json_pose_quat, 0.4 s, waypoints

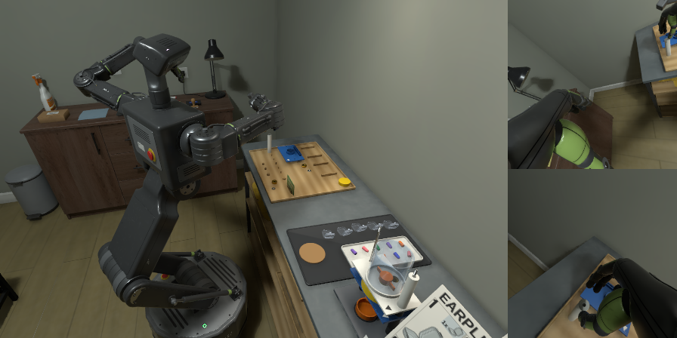R 628 96 150, 6 24 -97, 97 -26 0, 38, tips 15 20 124, 23 73 125, 6 73 125, -10 40 66, -22 39 59. L 314 484 384, 0 0 -100, -100 0 0, 96, tips 15 12 123, 21 -106 124, 4 -106 125, -13 -107 122, -28 -104 102. Base. Camera -375 -891 815, 56 62 -55, 73 -68 -3
{"right": {"position": [0.628, 0.096, 0.150], "rotation": [0.077, -0.786, -0.605, -0.097], "gripper": 0.038, "thumb": [0.015, 0.020, 0.124], "index": [0.023, 0.073, 0.125], "middle": [0.006, 0.073, 0.125], "ring": [-0.010, 0.040, 0.066], "little": [-0.022, 0.039, 0.059]}, "left": {"position": [0.314, 0.484, 0.384], "rotation": [0.001, 0.707, -0.707, 0.000], "gripper": 0.096, "thumb": [0.015, 0.012, 0.123], "index": [0.021, -0.106, 0.124], "middle": [0.004, -0.106, 0.125], "ring": [-0.013, -0.107, 0.122], "little": [-0.028, -0.104, 0.102]}, "base": [0.000, 0.000, 0.000]}

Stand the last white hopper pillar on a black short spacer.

{"right": {"position": [0.630, 0.098, 0.146], "rotation": [0.076, -0.786, -0.605, -0.101], "gripper": 0.037, "little": [-0.021, 0.039, 0.059]}, "left": {"rotation": [0.000, 0.707, -0.707, 0.000]}}
